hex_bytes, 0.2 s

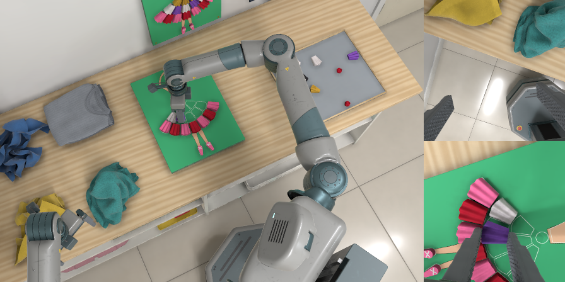R -135 1615 690, 1 99 -14, -2 14 99, 40. L -413 1375 185, 0 100 0, 59 0 81, 128. Base. Camera 2479, -1 94 34, 100 1 0

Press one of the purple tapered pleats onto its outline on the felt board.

7F680586080080180ABC7800800800800800800000800800800
